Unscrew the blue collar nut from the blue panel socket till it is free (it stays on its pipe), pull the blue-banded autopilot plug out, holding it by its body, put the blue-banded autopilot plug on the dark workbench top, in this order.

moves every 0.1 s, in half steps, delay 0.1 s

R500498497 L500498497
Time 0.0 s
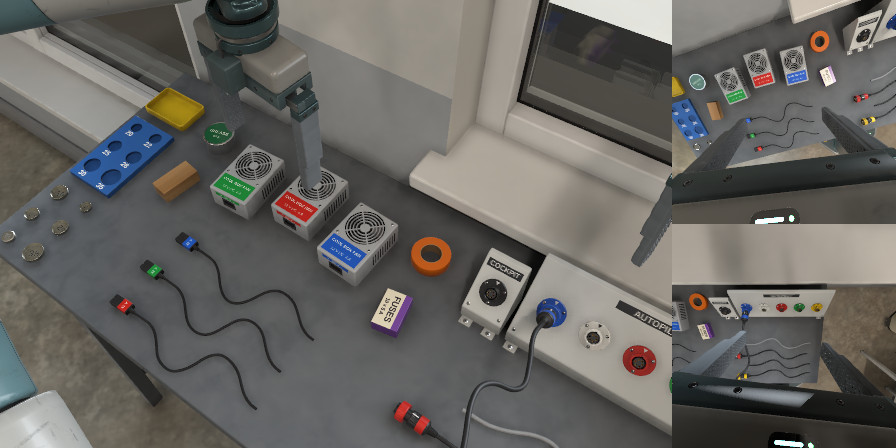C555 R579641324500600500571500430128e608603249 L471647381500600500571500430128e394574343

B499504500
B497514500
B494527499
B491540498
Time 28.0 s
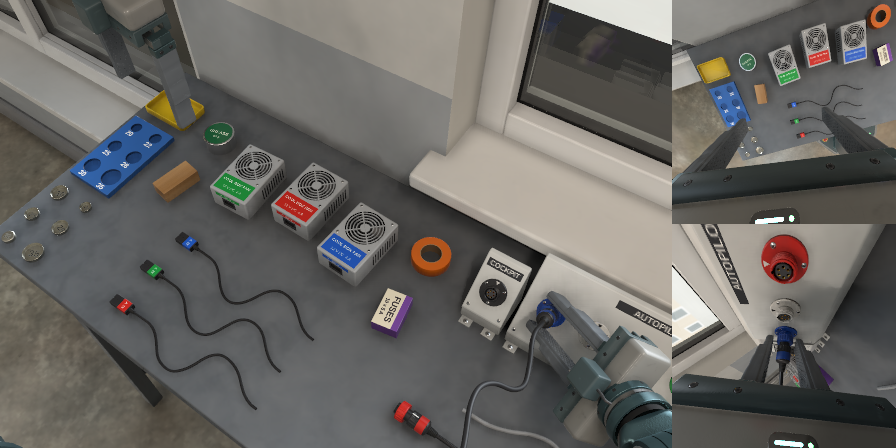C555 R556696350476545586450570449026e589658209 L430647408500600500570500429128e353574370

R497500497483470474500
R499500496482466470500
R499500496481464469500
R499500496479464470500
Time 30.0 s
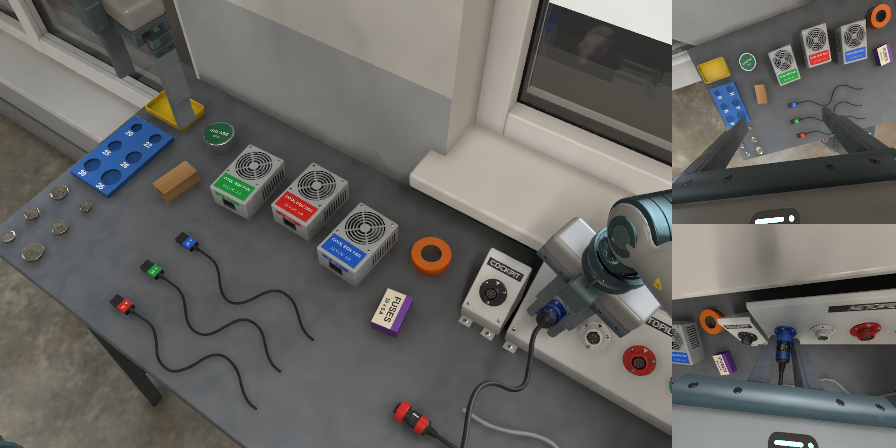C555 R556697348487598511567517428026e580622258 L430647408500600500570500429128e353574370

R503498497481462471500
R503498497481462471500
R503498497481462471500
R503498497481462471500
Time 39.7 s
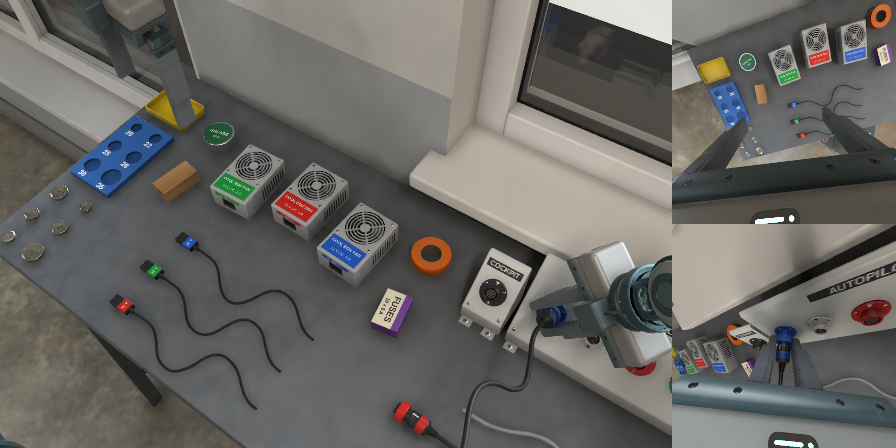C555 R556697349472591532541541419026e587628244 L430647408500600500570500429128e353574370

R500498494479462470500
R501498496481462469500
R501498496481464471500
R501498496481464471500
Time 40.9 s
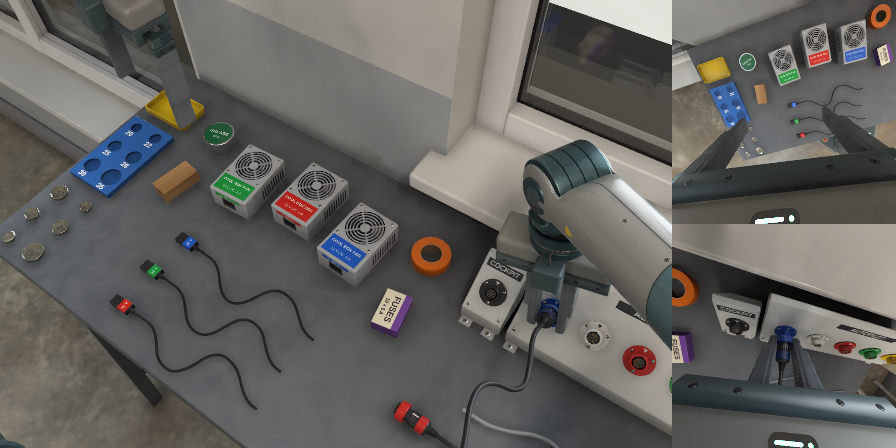C555 R557697347516598490589482458026e568613274 L430647408500600500570500429128e353574370

R500494494479462470500
R500494494479462470500
R500494494479462470500
R500494494479462470500
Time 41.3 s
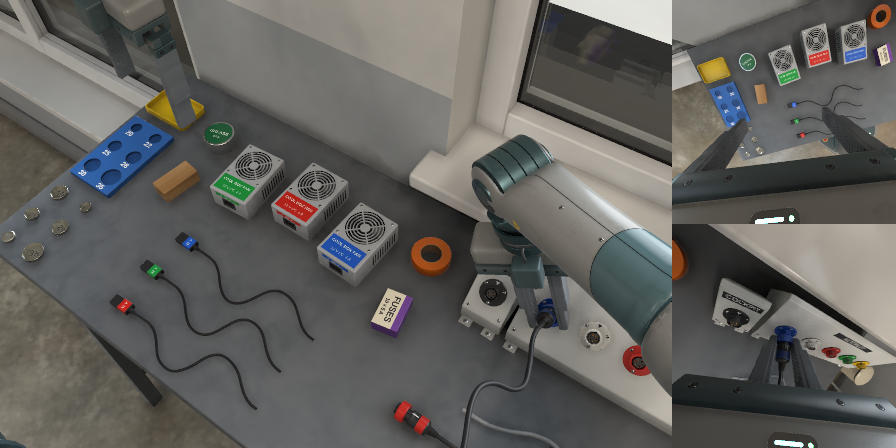C555 R558697347535592484591462480026e561610281 L430647408500600500570500429128e353574370

R500494494481464471500
R500494494481464471500
R500492494481464471500
R499492496479462470500
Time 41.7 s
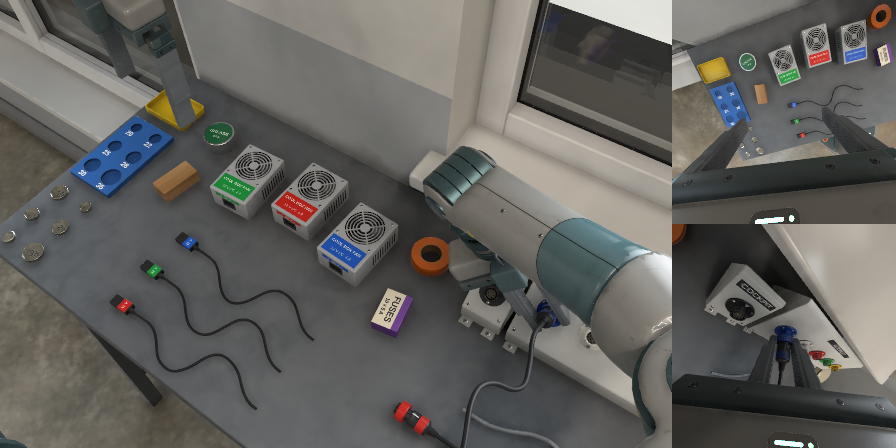C555 R558697347553583482585447504026e554609287 L430647408500600500570500429128e353574370

R499492496479462470500
R499492496479462470500
R499492496479464470500
R499492496479464470500
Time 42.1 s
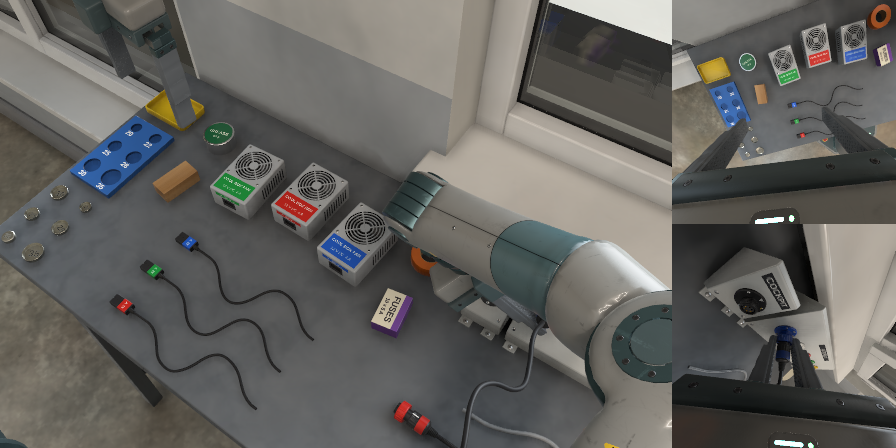C555 R559696347570570486571435528026e548608291 L430647408500600500570500429128e353574370

R499492496479464470500
R499492496481464471500
R501496499482468476500
R501498499486476480500
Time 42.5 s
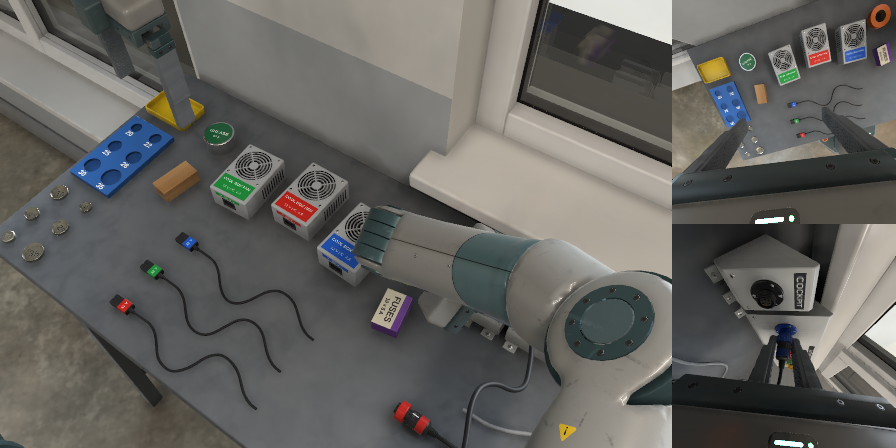C555 R559695347583556494551430549026e543607294 L430647408500600500570500429128e354574370

R499498499490486487500
hold
hold
hold
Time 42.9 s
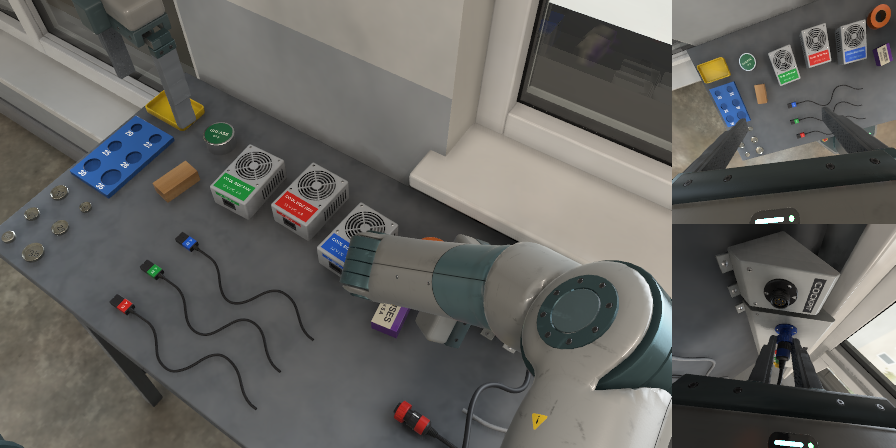C555 R559695347587550498542429557026e541607296 L430647408500600500570500429128e354574370

R500498497501500501512
hold
hold
hold
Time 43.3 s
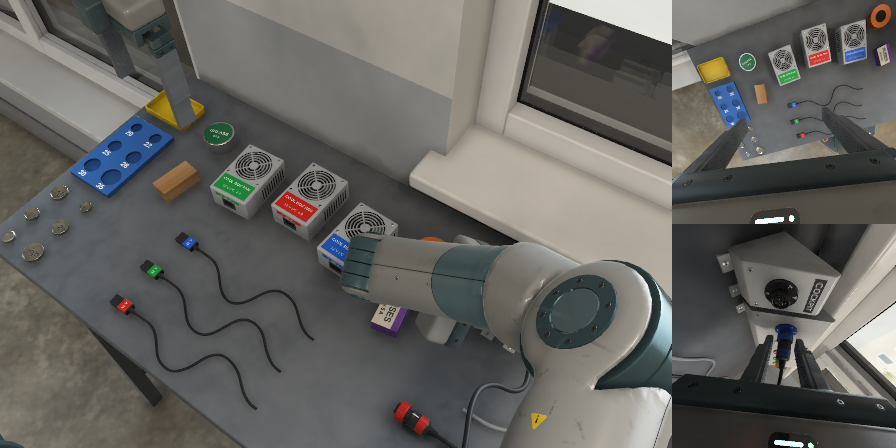C555 R559695347586550499542429557038e541607296 L430647408500600500570500429128e354574370

R499496496499502499500
R496494496497506494500
R492490494492512489500
R487486493489520483500
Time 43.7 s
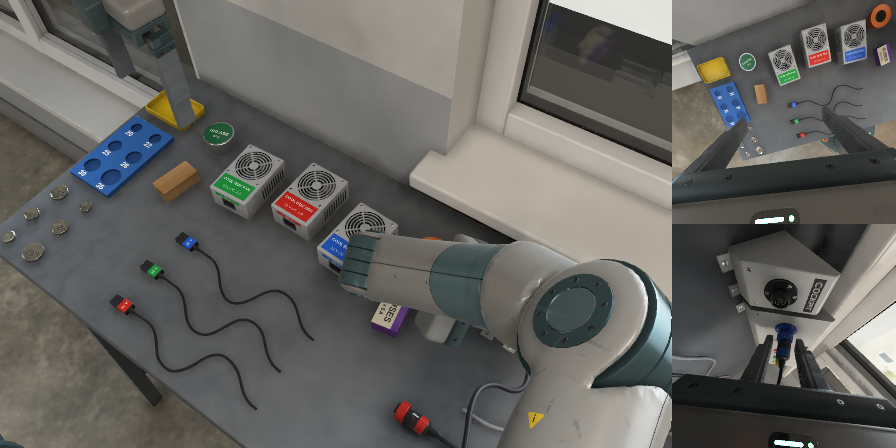C555 R559695347588548495542429557038e539608297 L430647408500600500570500429128e354574370

R486484491488522481500
R486484491489520483500
R490488493492514489500
R493494493496508493500
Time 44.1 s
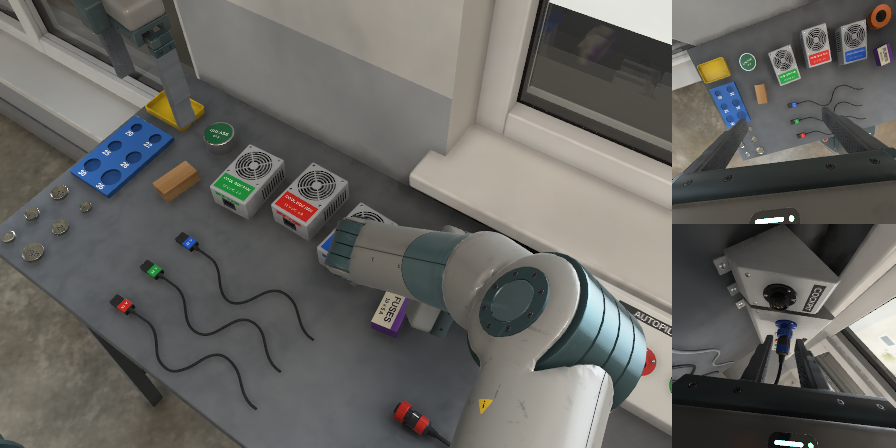C555 R556693346590539482542429557038e531613301 L430647408500600500570500429128e354574370

hold
hold
hold
R501496499500500500462
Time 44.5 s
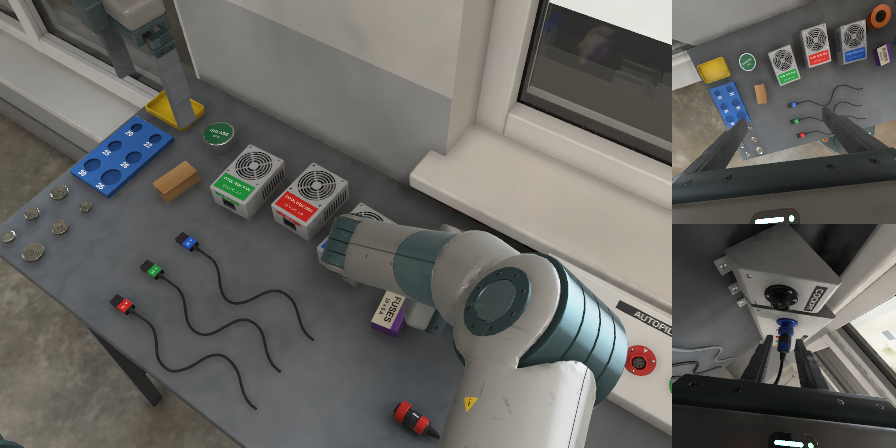C555 R556692346591538481542429557038e530614302 L430647408500600500570500429128e354574370

hold
hold
R500498497
hold
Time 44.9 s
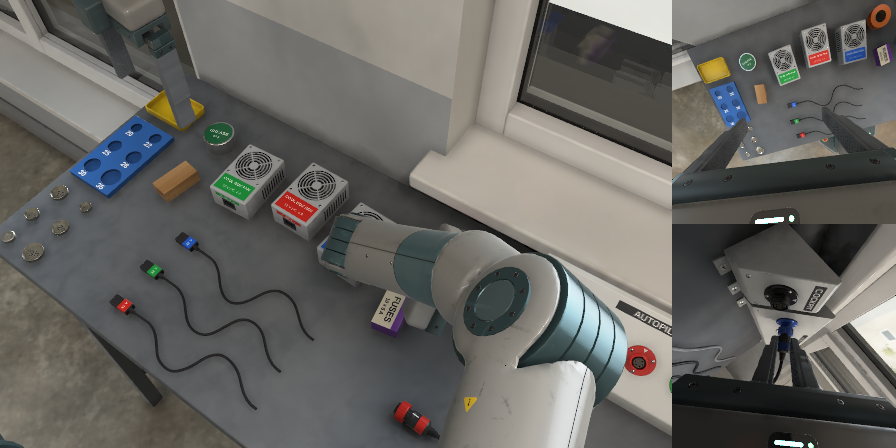C555 R556692346591538480542429557021e530614302 L430647408500600500570500429128e354574370

R497494494
R496490490
R492484486
R488476481
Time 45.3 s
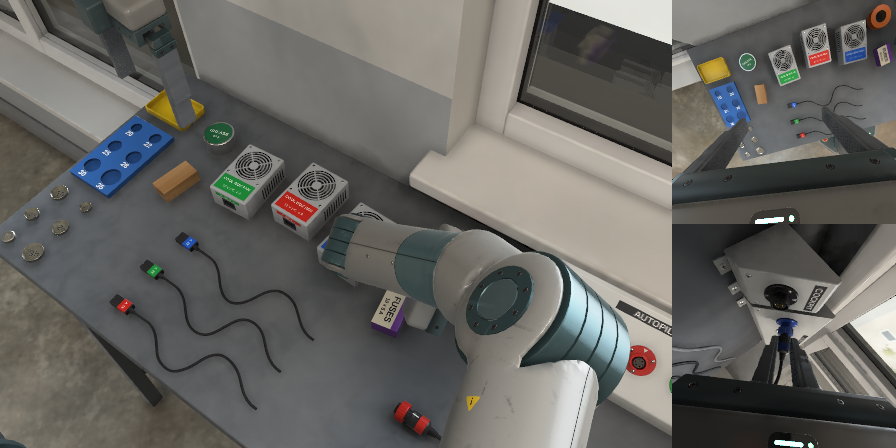C555 R556692346590538481542429557021e531613302 L430647408500600500570500429128e354574370

R485470476
R483468474
R486478480
R493486487
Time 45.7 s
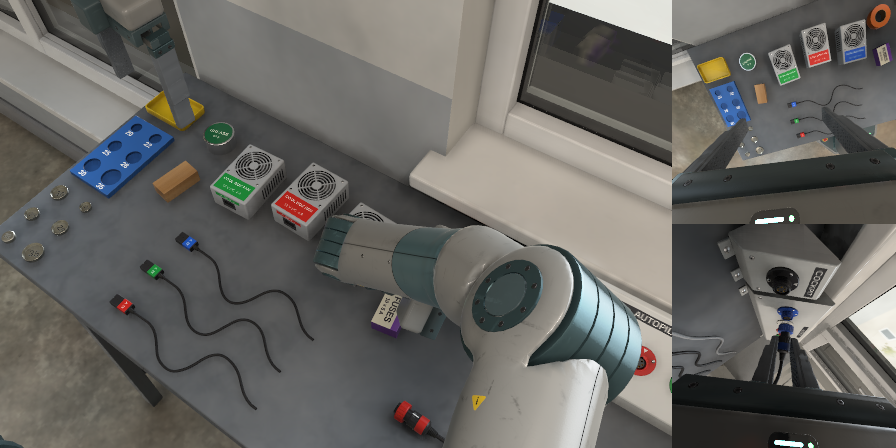C555 R553688342591538481541429557021e531609301 L430647407500600500570500429128e353574370

R496492493
hold
hold
hold
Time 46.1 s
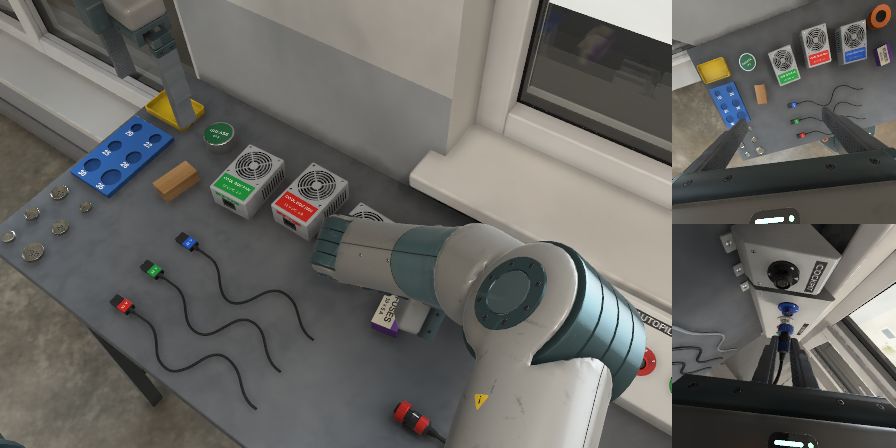C555 R553687342591538481542429557021e531608301 L430647408500600500570500429128e354574370

hold
hold
hold
hold
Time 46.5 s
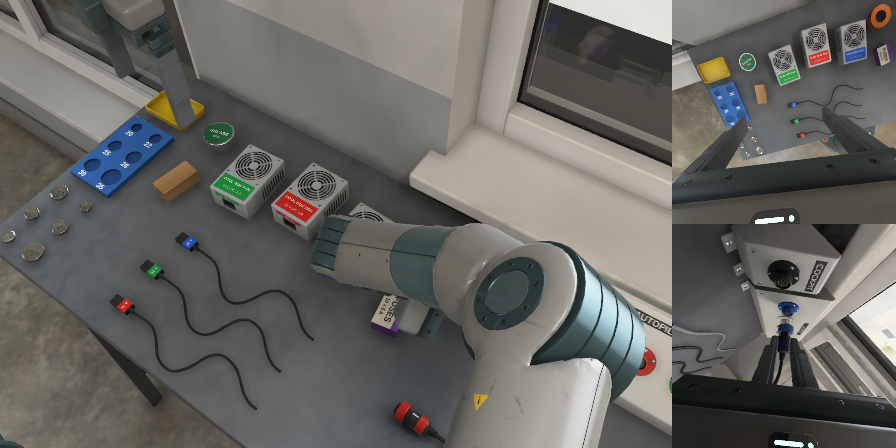C555 R553687342591538481542429557021e531608301 L430647408500600500570500429128e354574370

hold
hold
hold
hold
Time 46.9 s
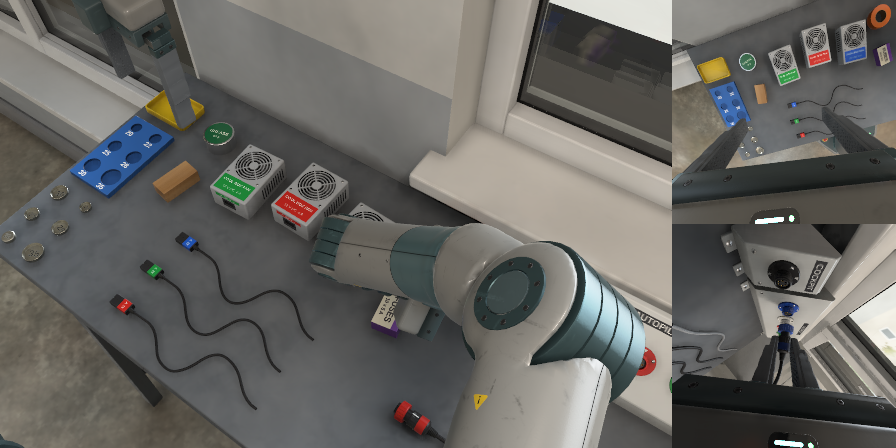C555 R553687342591538481542429557021e531608301 L430647408500600500570500429128e354574370

hold
hold
R500496494501506501500
R497494494504510504500
R494492491508520511500
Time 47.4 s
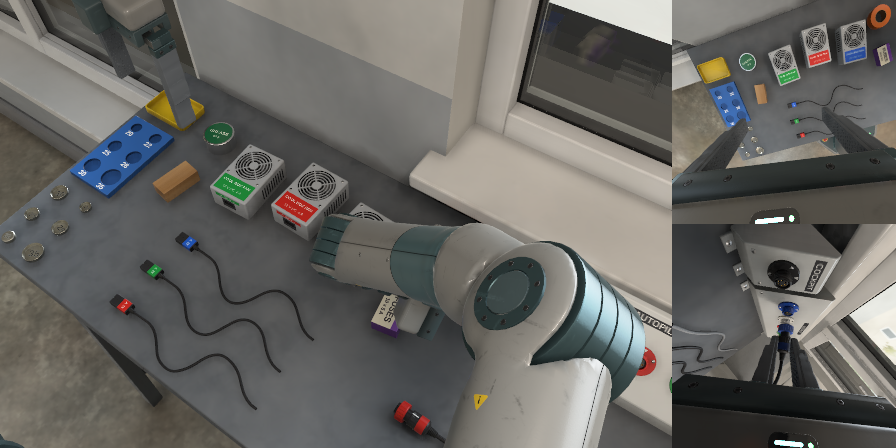C555 R553687341590538479544429556021e531608301 L430647408500600500570500429128e354574370

R492492491513530516500
R487490490517536520500
R485490493520540520500
R480492494521540521500
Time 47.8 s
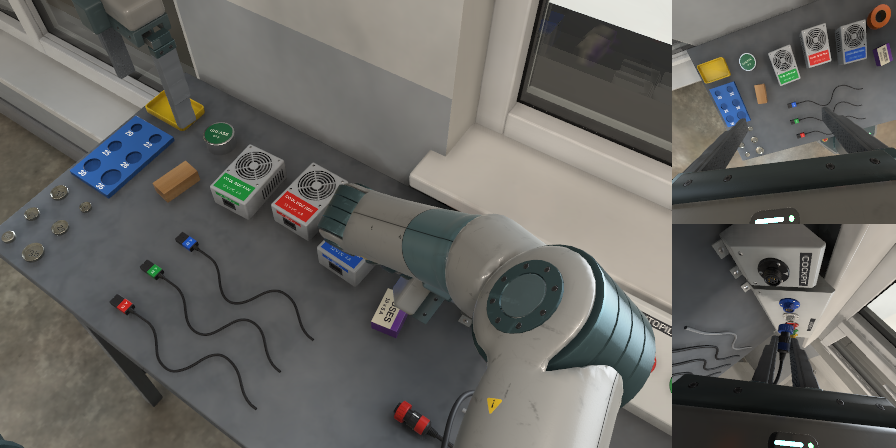C555 R551686340581549467559430540021e534608300 L430647408500600500570500429128e354574370

R477492494521542519500
R476494495521542519500
R475494497522542517500
R475496500524542519500e507494496
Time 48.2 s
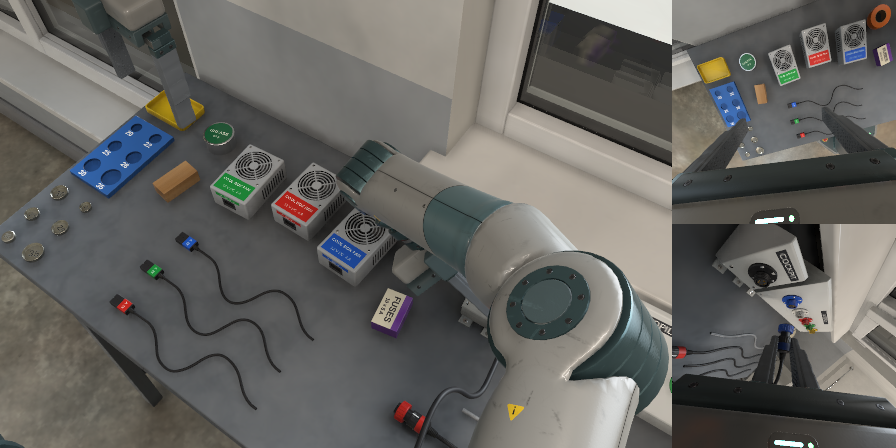C555 R547685340565562456573434516021e536609299 L430647408500600500570500429128e354574370

R472498500525540517500e509484492
R472498500525540517500e510484493
R470500501528540517500
R470502501528540517500
